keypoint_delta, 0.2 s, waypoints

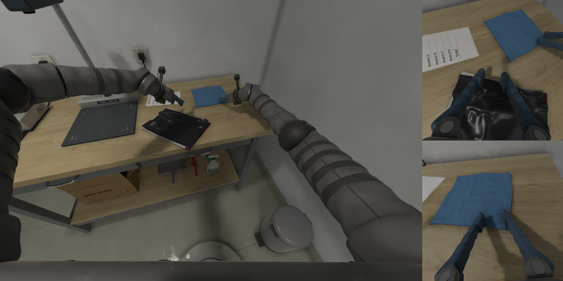R 82 498 796, -39 57 72, 88 0 47, 36. L -183 437 671, 25 74 62, 93 0 -37, 37. Camera 525, 0 74 67, 100 0 0

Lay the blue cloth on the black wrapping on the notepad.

R500508500500500500500500500 L566502536490496513486496503
